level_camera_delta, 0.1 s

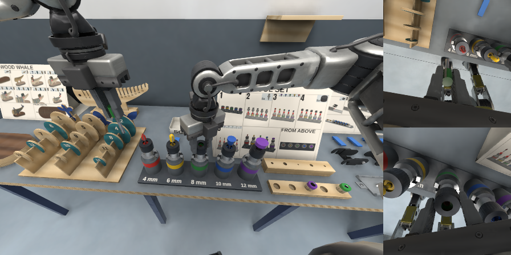R 29 308 262, 0 100 0, 87 0 49, 41. L -187 175 254, 0 100 0, 100 0 -6, 15. Base. Camera 462, 0 66 75, 100 0 0

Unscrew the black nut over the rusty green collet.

R500500500501444500490 L500500500500500500485 B500500500
